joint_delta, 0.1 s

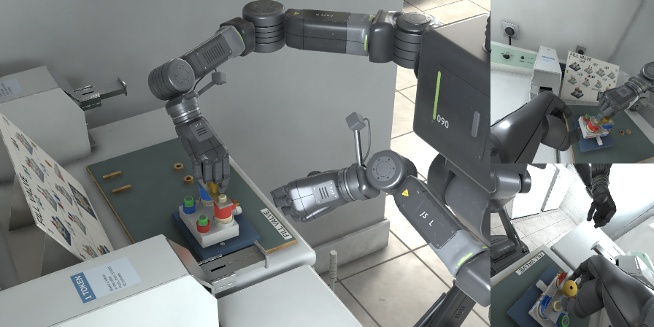R joints 89 47 -87 76 124 -81 -74, 492 -222 141, 0 0 -100, -17 99 0, 21, tips 15 22 125, 15 72 126, 7 44 74, -10 40 66, -22 39 59. L joints 68 37 -69 127 36 -60 116, 430 -43 214, 7 -81 -58, -100 -8 0, 6, tips 15 -31 124, 15 -63 126, 6 -43 74, -10 -40 66, -21 -39 59. Torso joints 375. Base. Camera 1008 991 1141, -35 -73 -59, -89 46 -3

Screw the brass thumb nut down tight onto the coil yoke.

R499451505432510401362501t500500500i500499500m500500500r500500500l501500499 L499500500501499499501501t500500500i500500499m500500500r500500500l500500500 B500500500
